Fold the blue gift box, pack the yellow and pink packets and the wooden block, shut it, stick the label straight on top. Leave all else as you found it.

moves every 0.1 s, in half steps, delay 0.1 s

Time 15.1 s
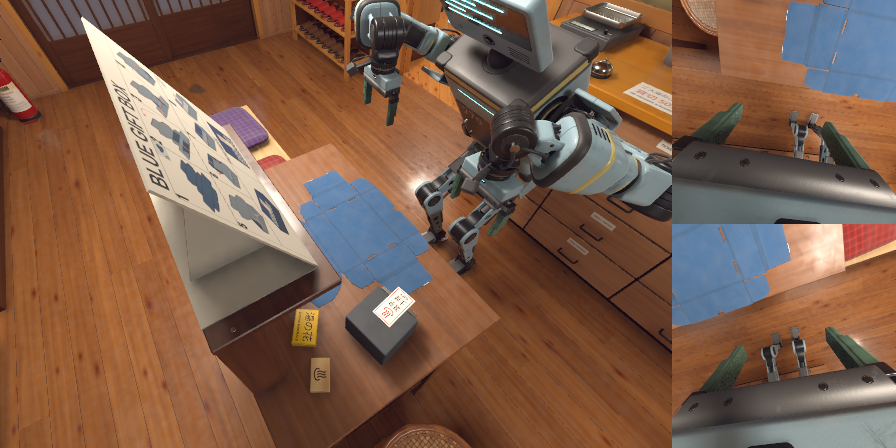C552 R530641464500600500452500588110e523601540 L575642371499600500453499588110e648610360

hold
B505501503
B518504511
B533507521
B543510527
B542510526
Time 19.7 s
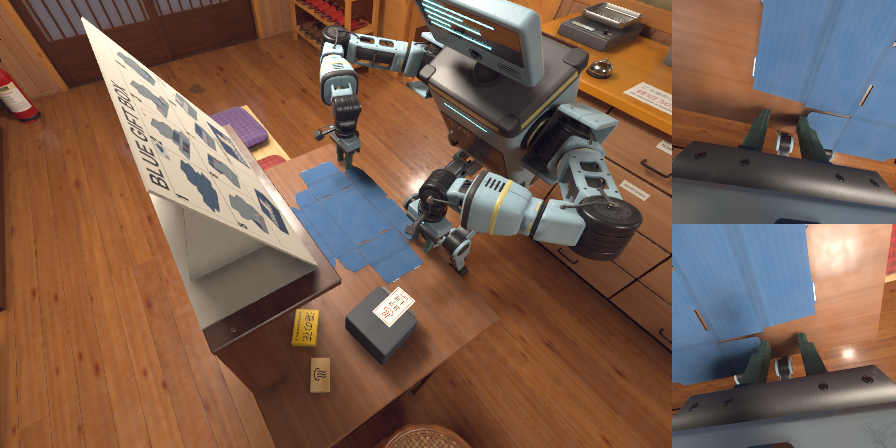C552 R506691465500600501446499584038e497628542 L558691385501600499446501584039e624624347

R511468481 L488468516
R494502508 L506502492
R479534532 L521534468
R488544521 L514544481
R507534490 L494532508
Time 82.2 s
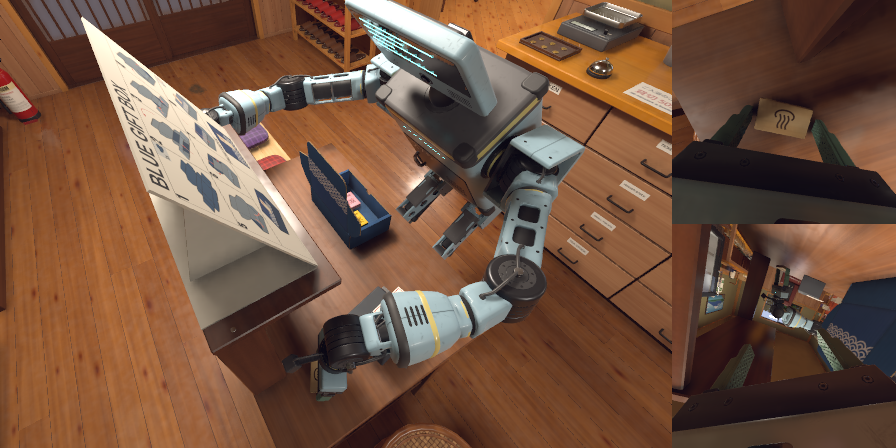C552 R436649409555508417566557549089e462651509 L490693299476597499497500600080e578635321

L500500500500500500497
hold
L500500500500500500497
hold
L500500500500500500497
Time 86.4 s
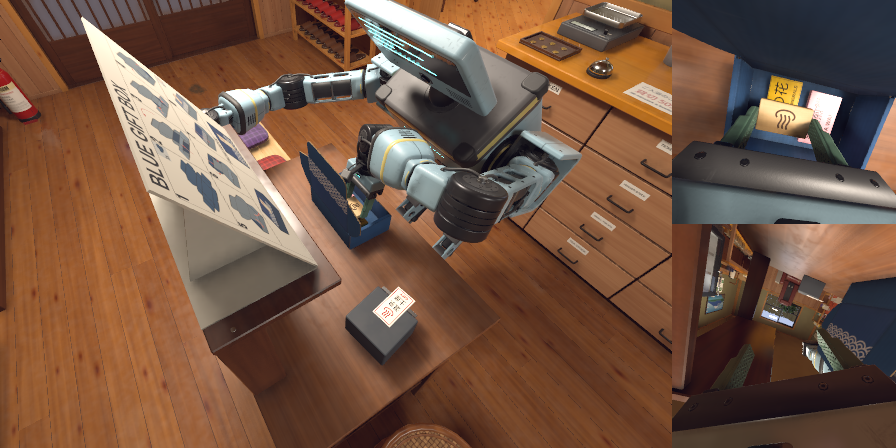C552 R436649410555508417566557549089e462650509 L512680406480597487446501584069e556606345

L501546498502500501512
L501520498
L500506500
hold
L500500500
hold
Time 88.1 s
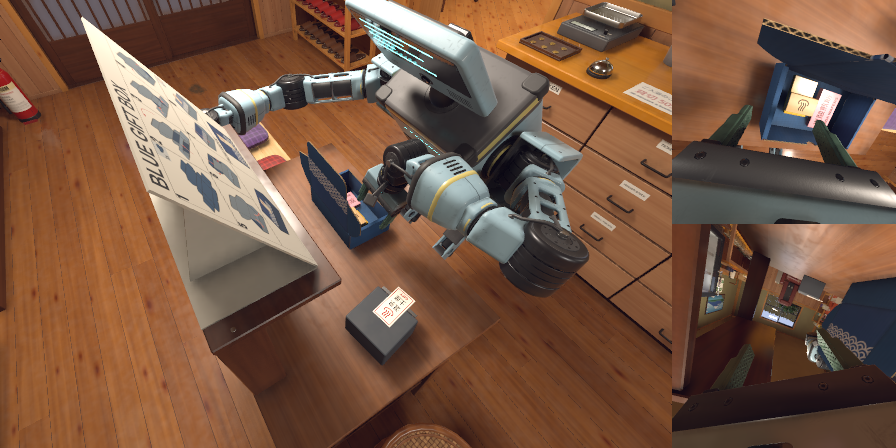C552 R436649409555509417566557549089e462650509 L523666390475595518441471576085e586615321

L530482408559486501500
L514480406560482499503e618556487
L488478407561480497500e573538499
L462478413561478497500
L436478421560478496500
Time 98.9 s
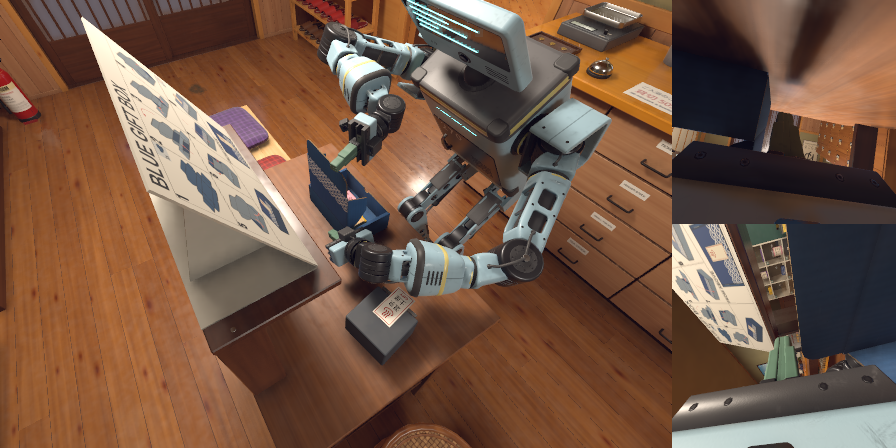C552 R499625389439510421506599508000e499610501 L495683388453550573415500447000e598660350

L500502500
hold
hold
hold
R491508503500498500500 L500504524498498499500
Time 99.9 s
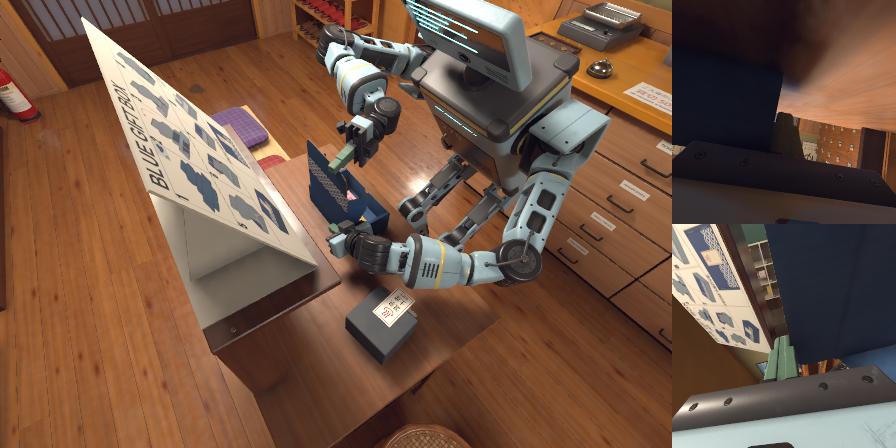C552 R498628391440510420506599508000e497612503 L495685394453550573416500446000e598662350

R536514522
R543520525e500498500 L500500500
R542528524e503500492
R537538521504500498500e501504491
R534554518510502492500
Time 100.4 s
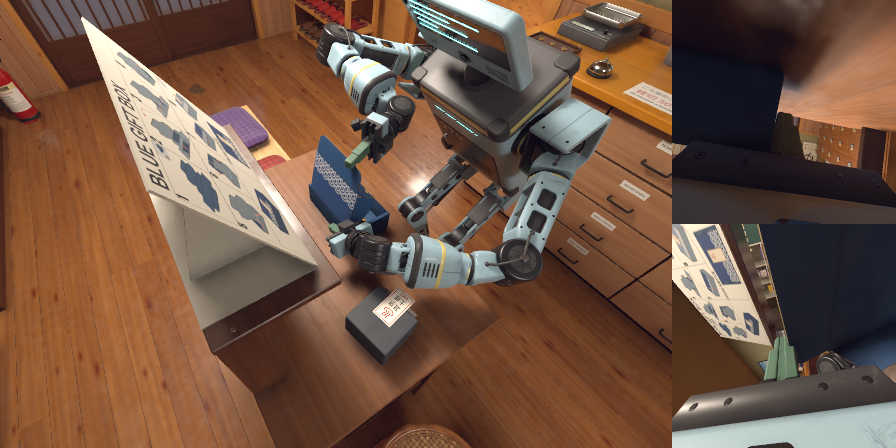C552 R508631397440508421505600507000e497612503 L495685394453550573416500446000e598661350

R530568516519504486512
R521572515531510475500
R516556516539514468526
R518546517541516465500
R519546515538514466520e513488477
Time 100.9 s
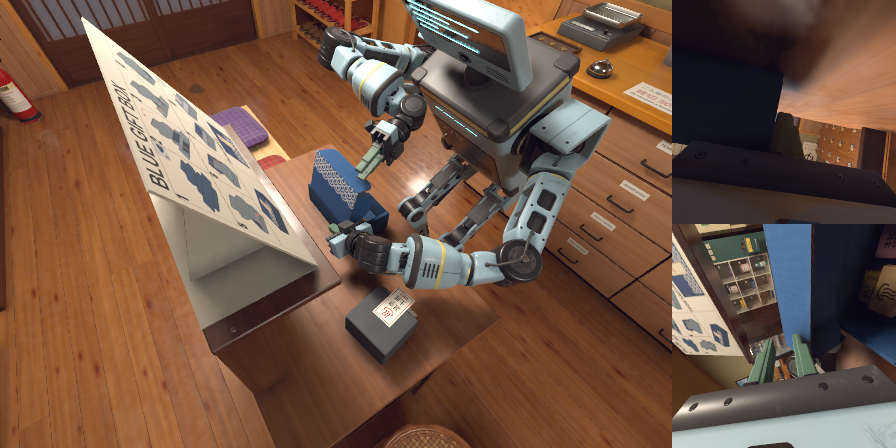C552 R515644402438537430524593527029e498612499 L495685394453550573416500446000e598662350

R521556515529510472500e510498478
R525568517520508478500
R523574516515506486500
R518574512508504491493
R516574509503502495500
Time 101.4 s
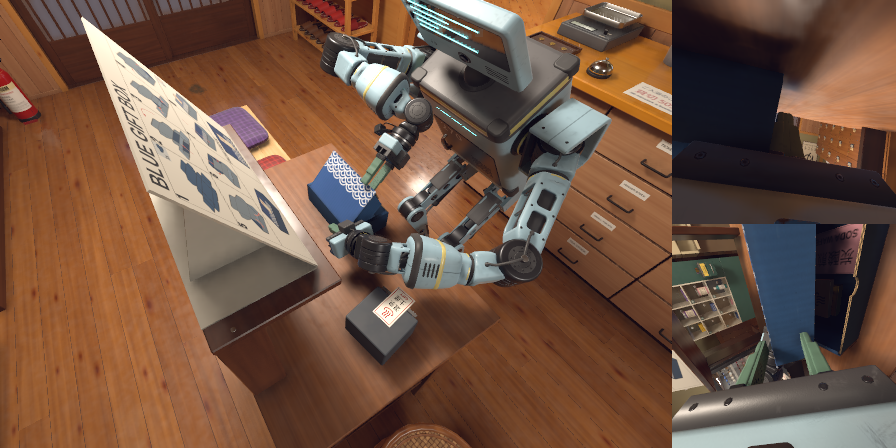C552 R521659407443561446544579542045e500613493 L495685394453550573416500446000e598662350

R513570509505502496500
R511552512512500489504
R509534516518500481513
R507522515523502474500
R510522514525500474504
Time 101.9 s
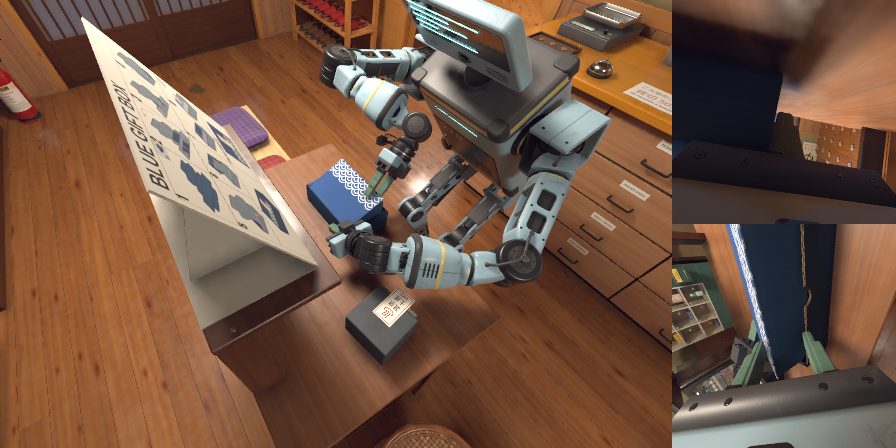C552 R525672410449572453553569549052e499621491 L495685394453550573416500446000e598662350

R512528511520500478500e496508502
R509532508514500483500e498508496
R507532505510500490500e497516498
R503530502505500496500e498516496 Le501498498
R500520500
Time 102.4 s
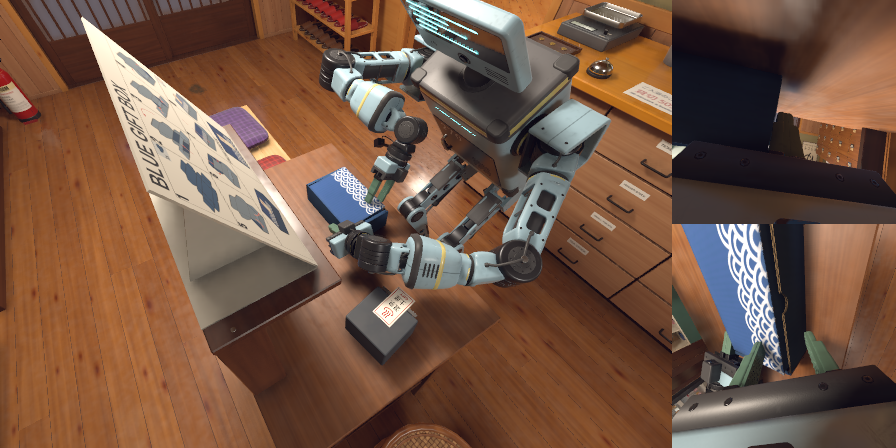C552 R527679412461585464562553558056e498623491 L495685394453550573416500446000e598662350

R500512500
R500510500
R499498502501500498486 L502498494500500500510
R493464510497500493500 L517480461
R484432523495500487477 L535460427496500502519
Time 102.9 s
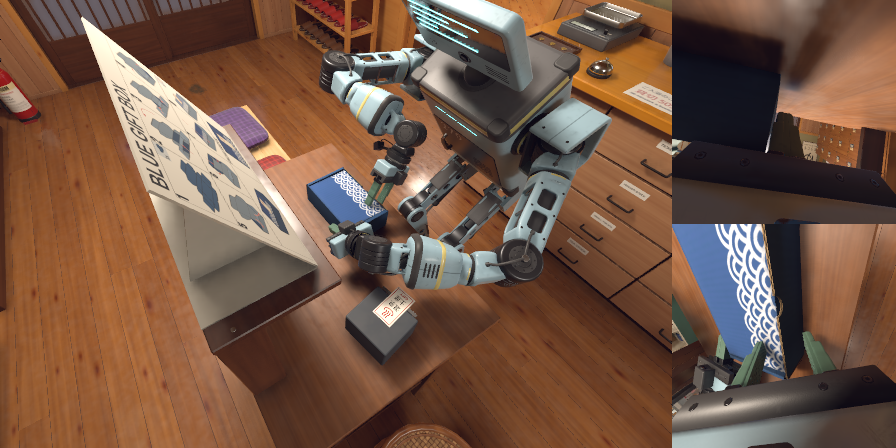C552 R527681413462585464562552558045e498625491 L496685393453550573416500446004e598661350

R460440540491498474500 L556448422481500506500
R438466555487496462487 L574448439469502510510
R425484563486496457500 L583448453457500514500e592442454
R425486563487498455490 L588452456448496515509
R429484561487498455500 L588462442440484512500
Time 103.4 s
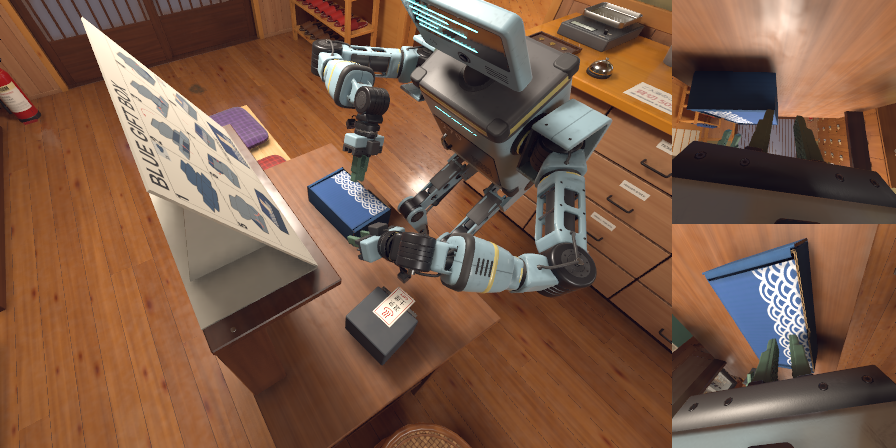C552 R513669425489589455575537555009e490628518 L514671376448563557417478448036e616651340

R429484561486498457495 L585476425434470511500
R428484559486498457500e510534592 L579488413433458510500
R429484561485496458500e513528572 L573494407433450510500
R430482559485496458500 L574494403432446511500
R433482556487496459500 L575490406433448512503
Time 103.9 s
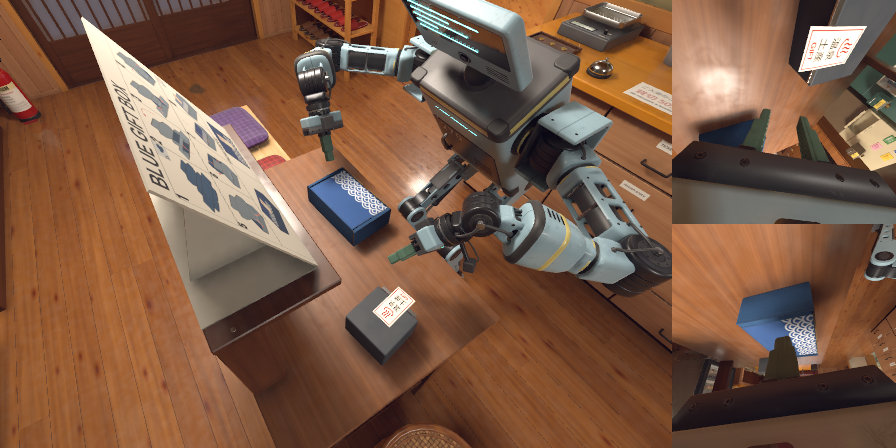C552 R493664441525579444584511554000e491638545 L536666354433574491440439449038e644639336

R455490537492498473500 L551492436454464507500
R483496515496500488500 L519494472
L502500494496496499500
R501500498 L498502499
hold
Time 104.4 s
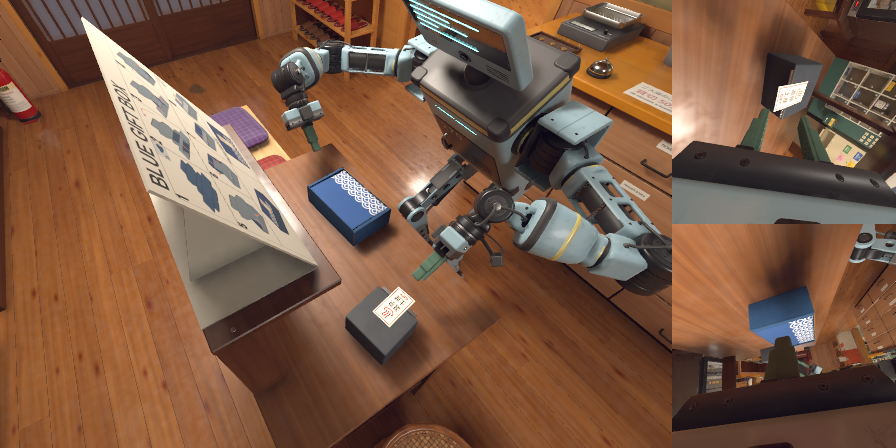C552 R485662448539570440584500554000e493642550 L545664343435563458453423456041e652639337

hold
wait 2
R499500502 L497500501
R495500507 L491500503500502500500 B499500503
R489500512500502500500 L481500506500504500500 B497501507
R485500519500504500500 L470500511500504500500 B495502511
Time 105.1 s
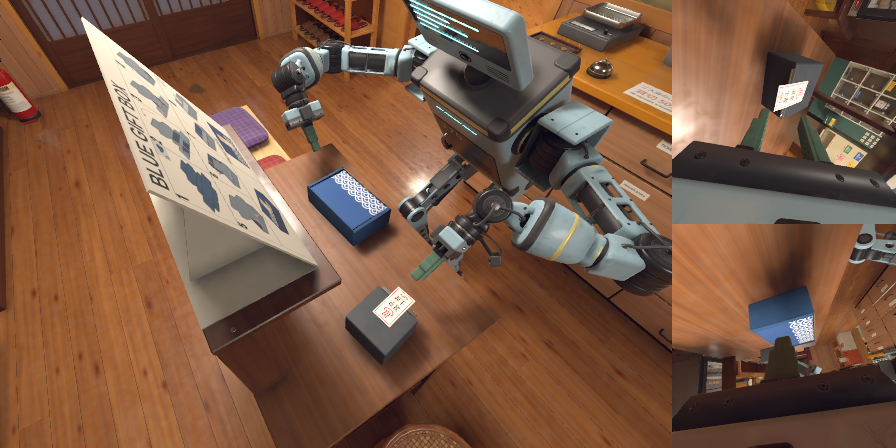C552 R485662448539570440584500554000e493642550 L544665343435564458453423456041e651639337

R483500525502506501500 L461500514500506500500 B494502514
R479500529502506501500 L452500515500506500500 B493502516
R475502534500508500500 L445500517500506500500 B491502519
R472502537500508500500 L443500520500508500500e447496498 B490503520
R473500538500508500500 L443498522500510500500 B490503521
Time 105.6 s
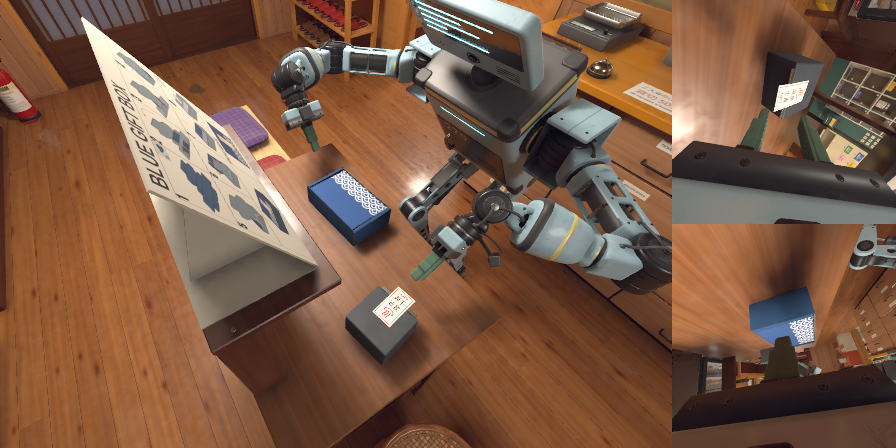C552 R485662448538571441584500554000e494642549 L544665343436564458453424456041e651641338

R473498537500508500500 L440498521500510500500 B490503522
R471500535500508500500 L439500520500508500500 B491503521
R473500535500508500500 L445500518500508500500 B491502520
R476500530500508500500 L451500516499508501500 B492502518
R481500526500506500500 L460500515 B493502515
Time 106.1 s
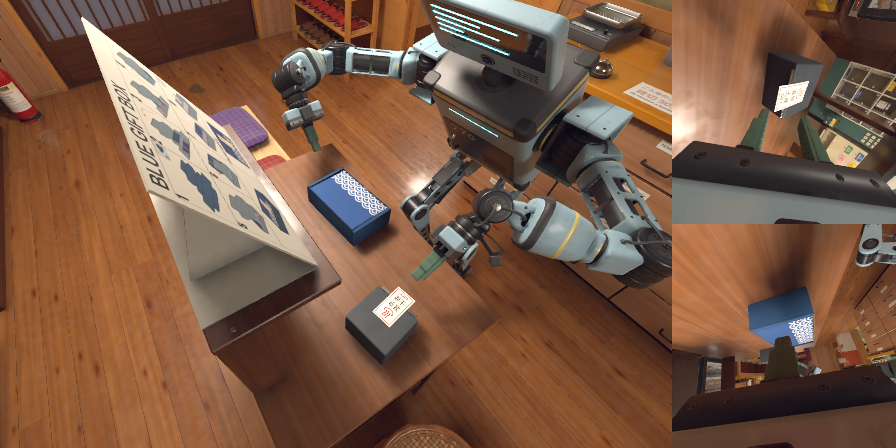C552 R486662447539571441584500555000e497642548 L545665343436564458452424456041e653641342

R485500519500504500500e506492517 L468500511500504500500e472494501 B495502511
R488500513500504500500 L478502506 B496501508
R493500507 L489500503 B498500505
L496500501
hold
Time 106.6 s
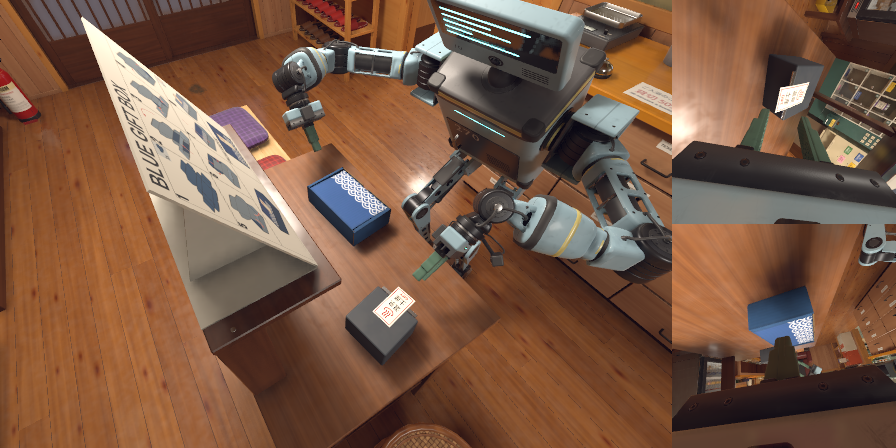C552 R486662447538571441584500554000e498641548 L545665344436564458453424456041e654640344

hold
R500500500
hold
hold
L493516496486500514500
L484532490475502528500e517566503
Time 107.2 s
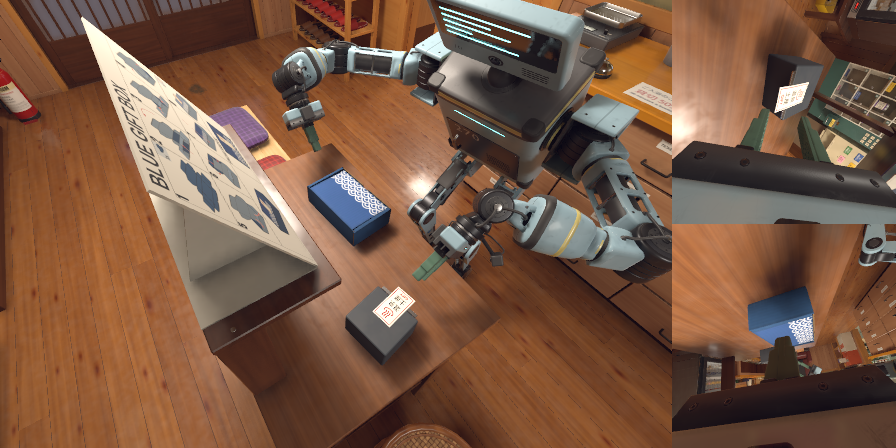C552 R486662447538571441584500554000e498641548 L545665343435562457454422457041e654642344

L482538487471502533500e517594508
L480532486472500531500e510594515
L473522482482500521500e496570516
L469512475490500510500e487548513
L476504476e486530509
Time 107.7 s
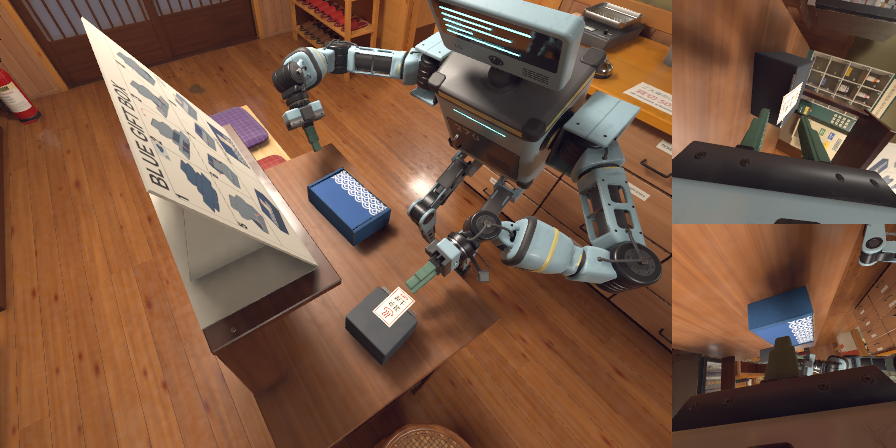C552 R486662447538571441584500554000e498641548 L540673340423536447474407475041e656660346

L486502486499500501460e490518507
L494500494e497508503
hold
hold
hold
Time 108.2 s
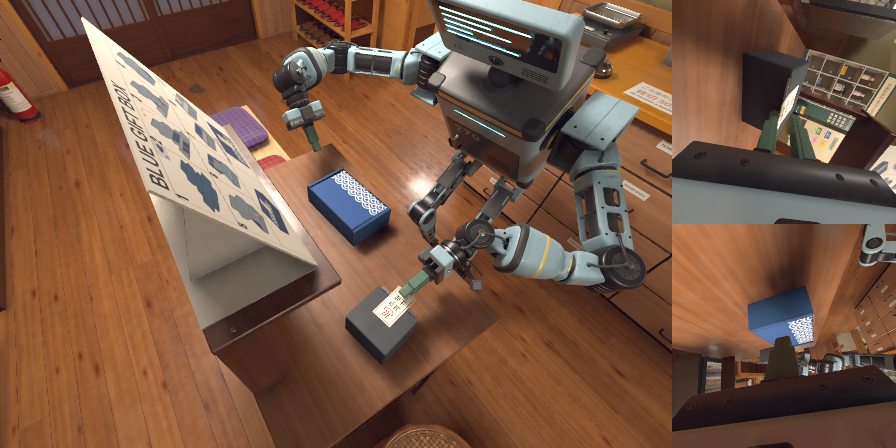C552 R486662447538571441584500554000e498641548 L536673336423534446475406477010e654664348

hold
L499498499501500499500
L496480496507500493500e487492499
L491462492513500487500e477482497
L489452489515500482500e469468495
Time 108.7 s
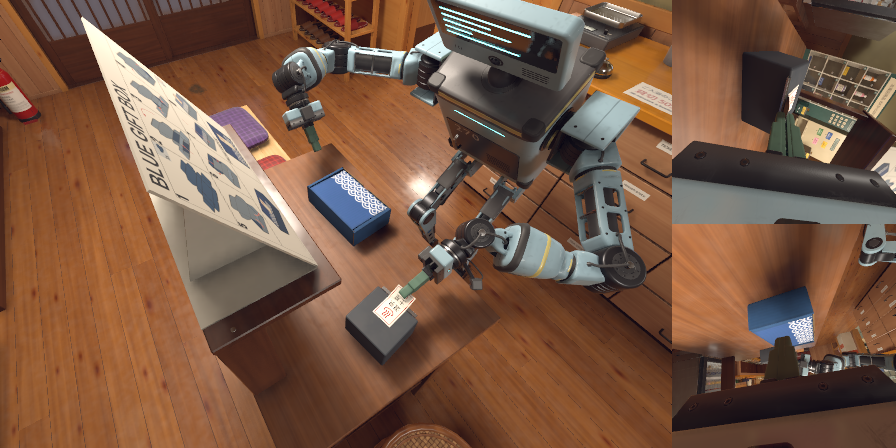C552 R486662447538571441584500554000e498641548 L536672336423536447473407475000e653663348

L489452489517500480500e466458495
L490454490517500480500e465452496
L496452493520500480500
L503454500524500476500
L509456508524500473500
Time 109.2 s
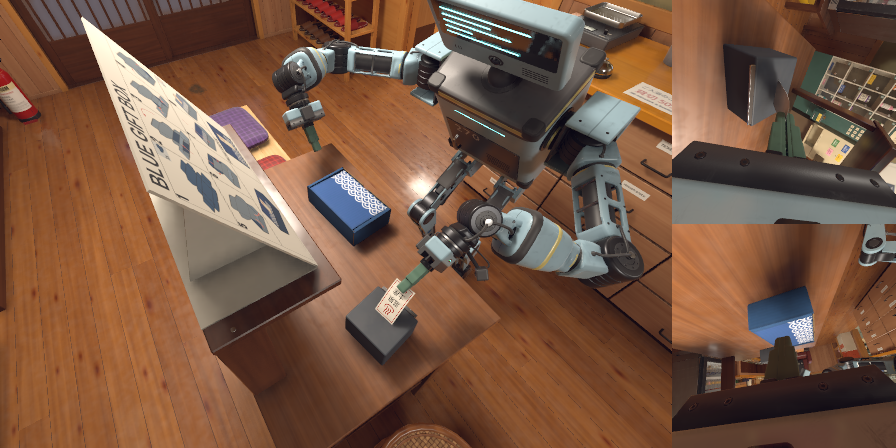C552 R486662447538571441584500555000e498641548 L533659333431557455458418460000e644653347

L507472510514500483500
L503490506506500494500
L501500499
hold
hold
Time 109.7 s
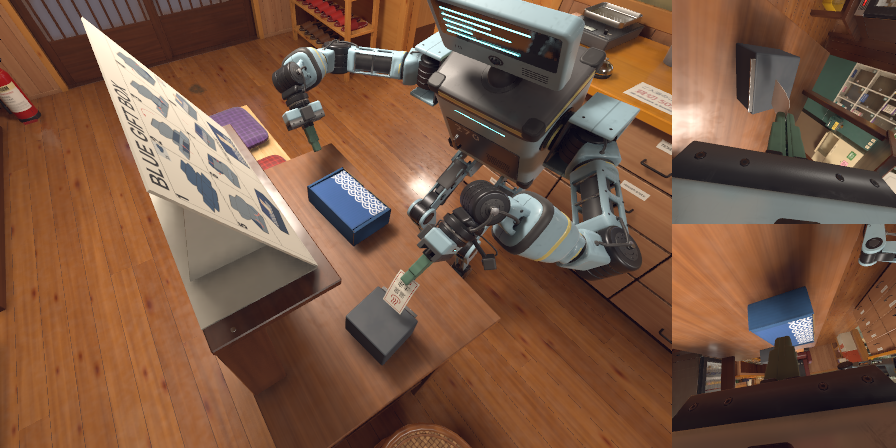C552 R486662447538571441584500555000e498641548 L535653335439570463448429452000e638646347

hold
hold
R501500501 L500500500
hold
hold
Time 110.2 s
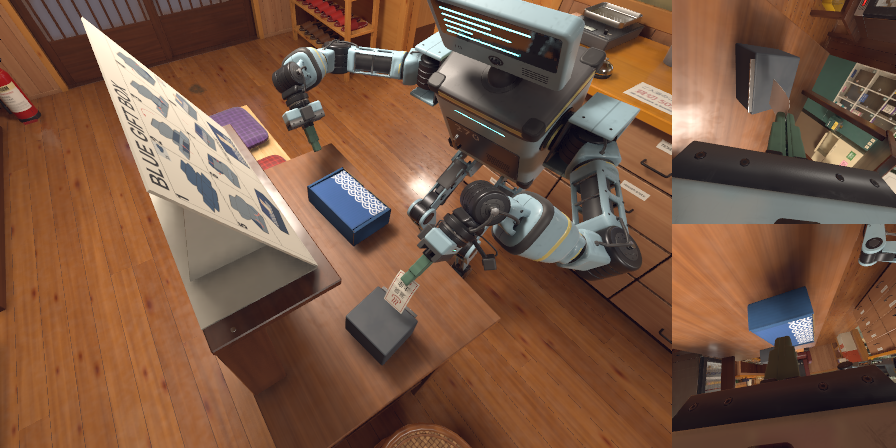C552 R486662447538571441584500555000e498641548 L535653334439570462448429452000e638646347

hold
L485500535
L469498571500502500500e463496512
L462498589500504500500e453494516
L465500587e451494519
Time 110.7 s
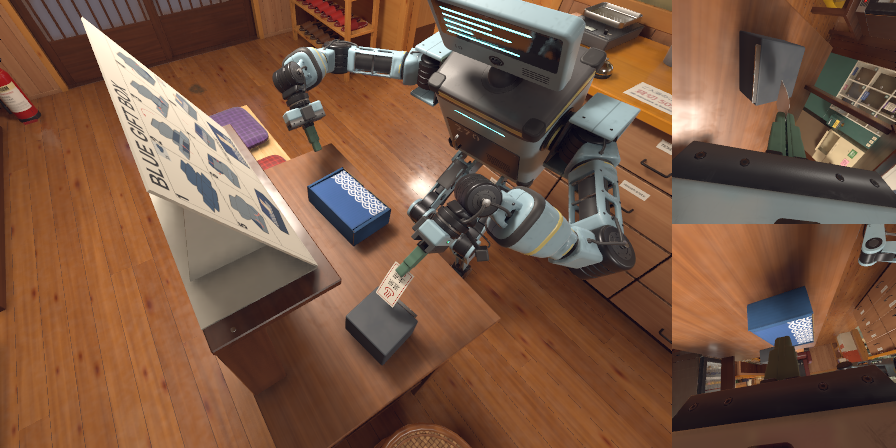C552 R486662448538571441584500554000e498641548 L530653344439570463448429452000e632645349

L465500584500502500500e452494520
L465500584500504500500
L464500585500504500500
L464500585500504500500
L465500584e448494533
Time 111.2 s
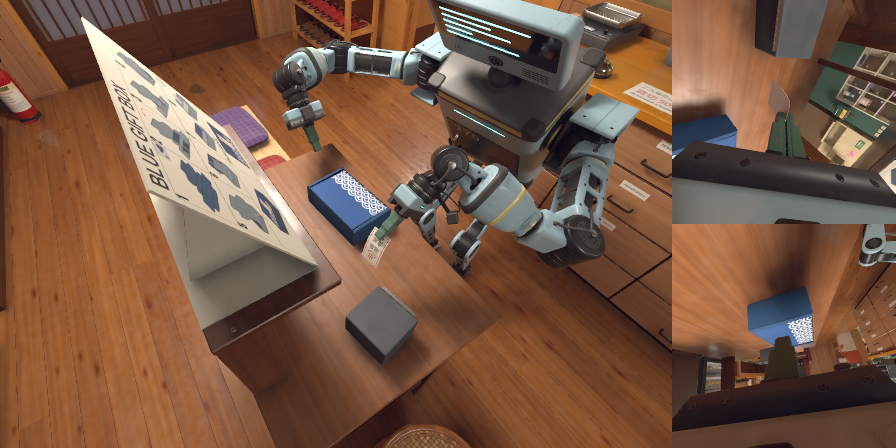C552 R486662448538571441584500554000e498641548 L522653365438570465447429453000e621645354

L465500584500504500500e448490536
L465500584e447490540
L464500585500502500500e444490546
L464502585500502500500e447492548
L465506584e451496550
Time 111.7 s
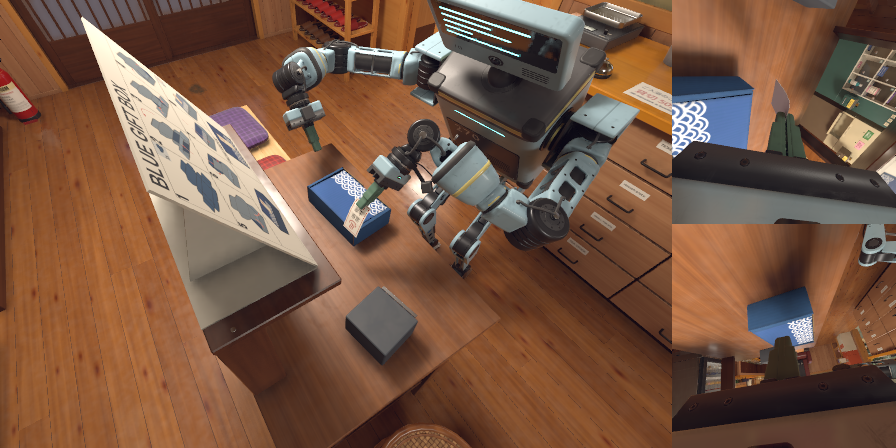C552 R486662448538571441584500554000e498641548 L512653387437570466446429455000e606642365

L467508582e452498554
L465508584e452492557
L465508584
L468510578
L481514548
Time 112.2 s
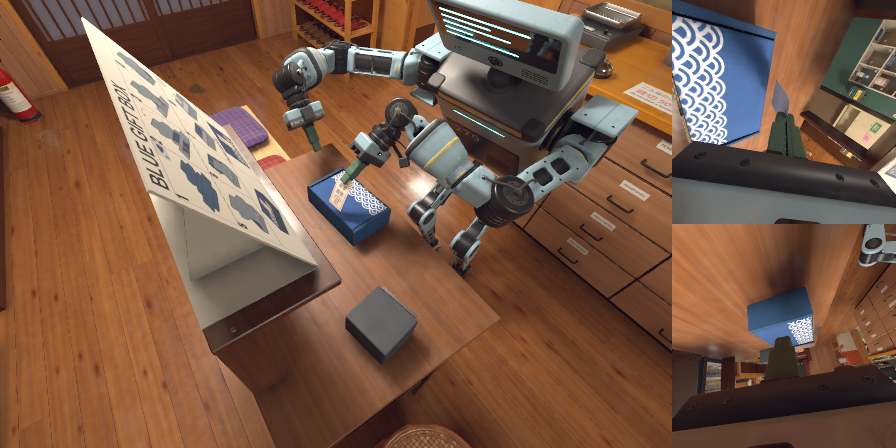C552 R486662448539571441584500554000e498641548 L503655410437570467445430455000e592641380

L496522518
L503524503
R501502493 L506524503
R512510465500496500500 L513524510
R526518433500494500500 L521526515e504536501
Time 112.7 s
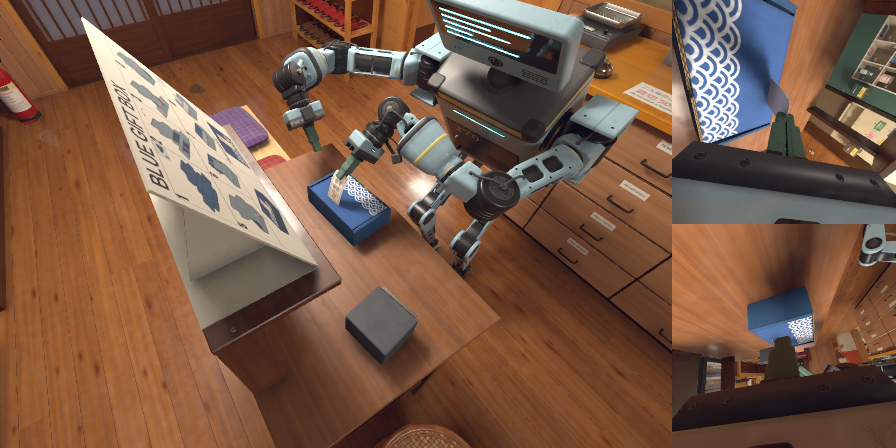C552 R486662446539571441584500555000e497642546 L501661417437570467445429455000e590645384

R532524416500492500500 L524528518e506538500
R533522415500492500500 L526532520e504536501
R532524416500492500500 L523536520e506540503
R533522418500492500500 L521534518e506548508
R536530421500494500500 L516530513e506544508
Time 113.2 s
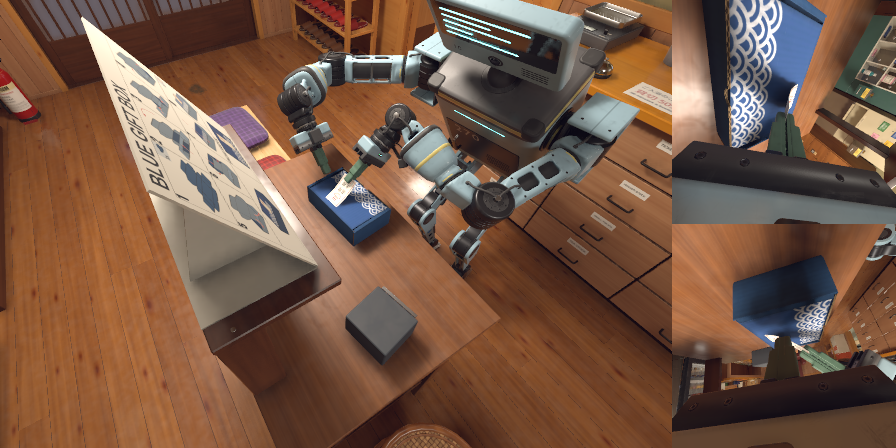C552 R494667427543571444580500560000e494644530 L507668422437570467445429455000e591653385

R533536429 L511526508e507534504
R521532459 L504514504e504520504
R507522487500500500500 L501506501
R500510500
R500508500
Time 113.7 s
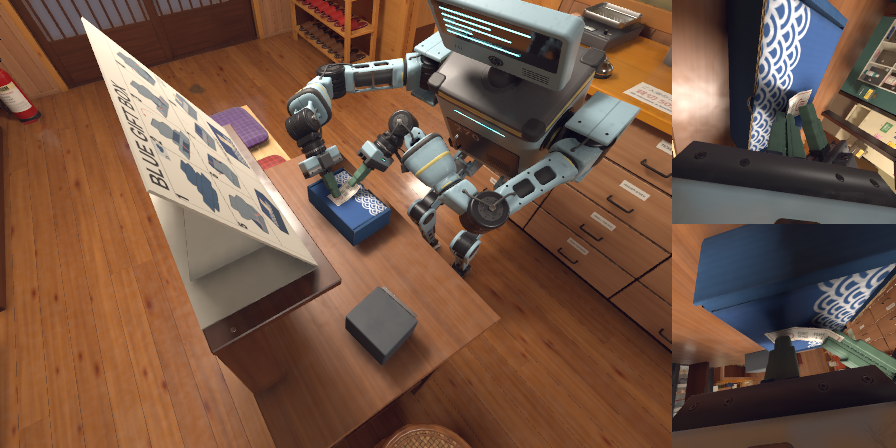C552 R501675413544571445578500563000e494647518 L509673424437570467445429455000e591661387

L500500500500502500500
hold
L501500501500500500512
hold
hold
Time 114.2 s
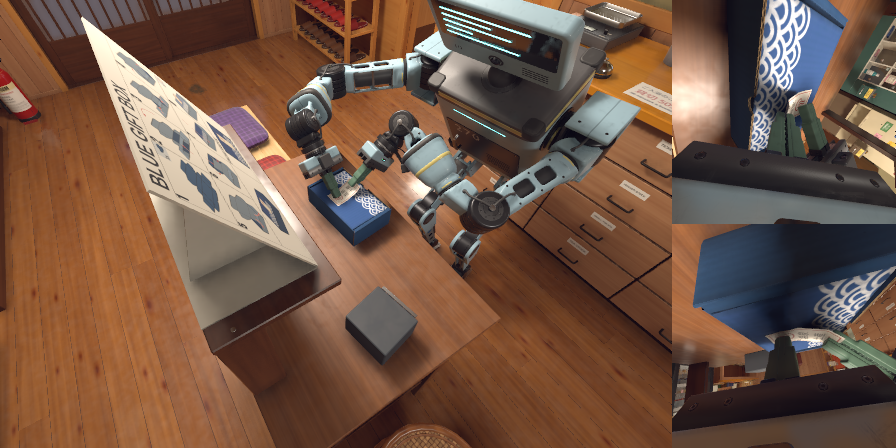C552 R501675413545570445578500563000e494647518 L509673424437570467445429455009e592661387

hold
L499500499500500500504
L501494501
L507490504
L516488513
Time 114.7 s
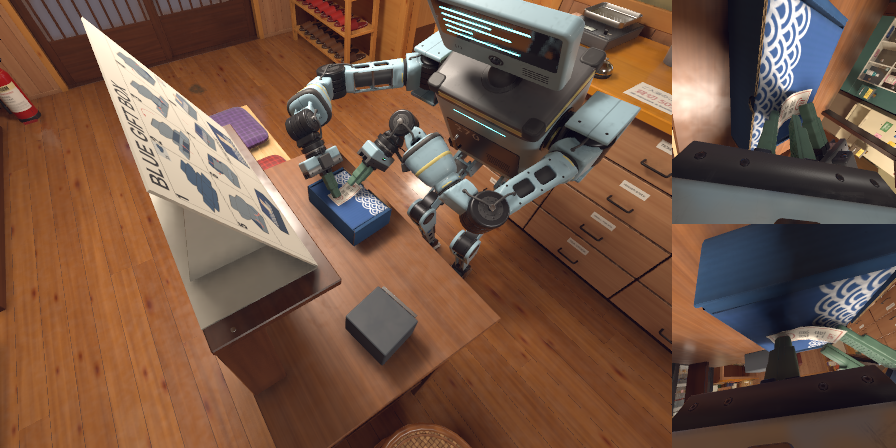C552 R501675413545570445578500563000e494647518 L510673424437570467445429455016e591661387

L526486514500500500508
L540468491e508490480
R500506500501500501520 L549452459500502500508e524482453
R504496504 L556452437500508497500e538484436
R511486508500500500520 L559462432499514493508e549490430
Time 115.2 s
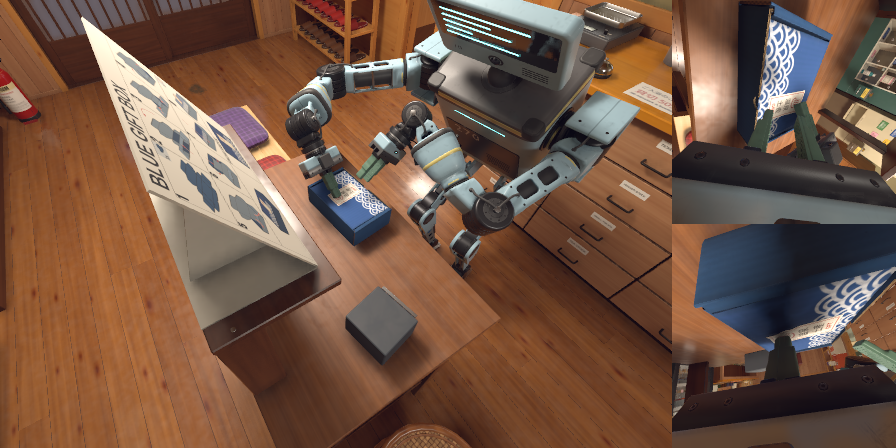C552 R501675413545570445578500563004e494647518 L518666423436570467445429456032e594659382

R531484525500500500500 L560474427499522490500e560498427
R548492539 L560482427499528490508e573502426
R537508531 L563490427498530487500e580504430
R516516513 L562490426498530487500e583502436
R503518503 L560492425498530487500e586500441
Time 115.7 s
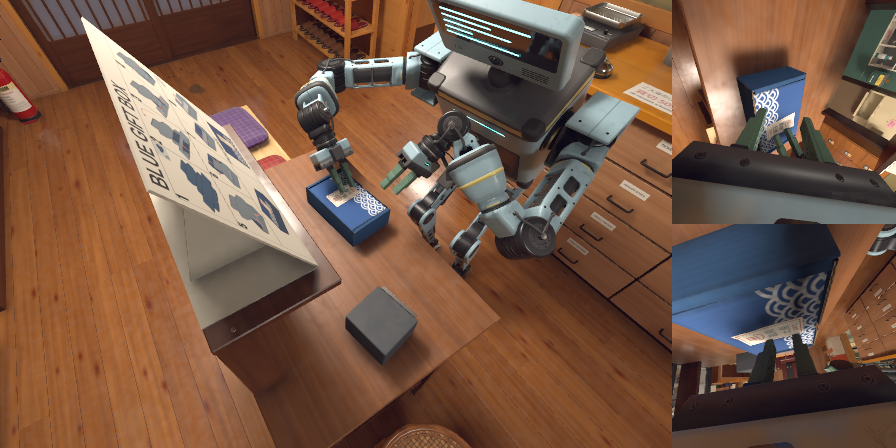C552 R509673419544571445578500563024e494646526 L535659404436574480432433470048e611658363

R501512501 L562492426498530487500e589498447
R501508501 L563490427497530489500
L559492432497528489500
L536496457499518493500
L511498486
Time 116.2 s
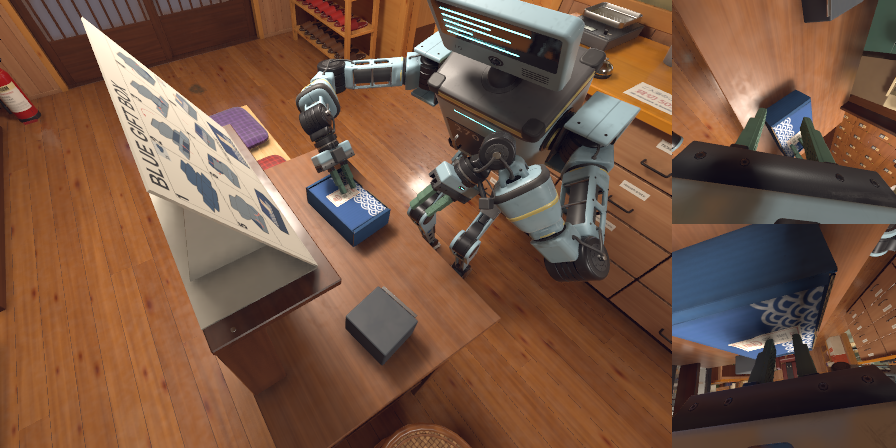C552 R509675419544570444578501563024e494647526 L552656384441580495420441492048e635658350

L499500499
hold
hold
hold
R495474525500496506507
R486442554499492513514
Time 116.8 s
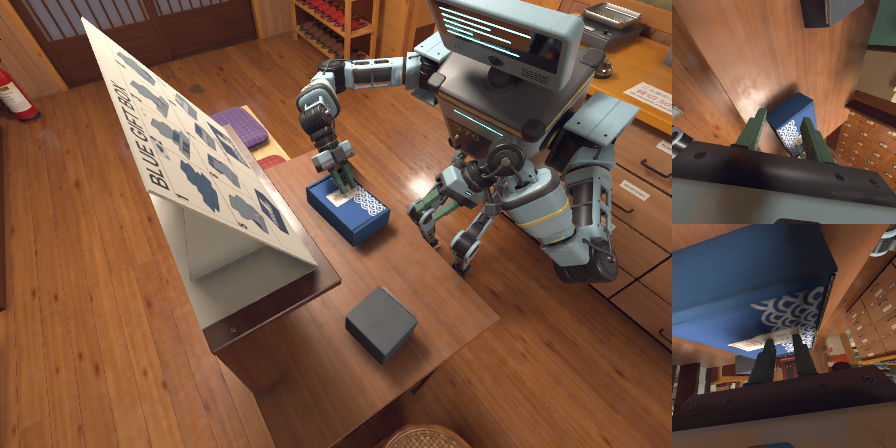C552 R509675420544571445578501563025e494646528 L553656382442581497419441495048e637658349

R472436577492486526500
R460460589489480534508
R450472594486478540500e520480585
R448474595486476543503e526480587
R451476595486476543500e532486585
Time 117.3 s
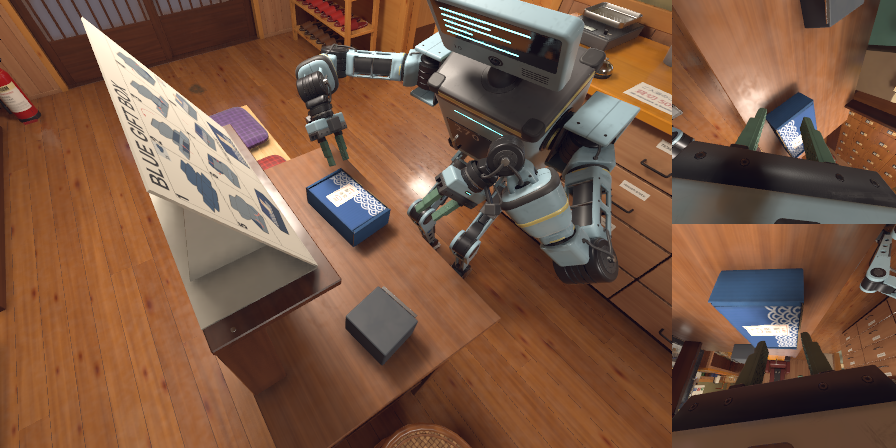C552 R501663439533575443565525571046e497641544 L553656382442581497419441495048e637658350

R451476595488476541500e535490579
R450474594488476541500e542490580
R454476587488478538500
R471484555492486526500
hold
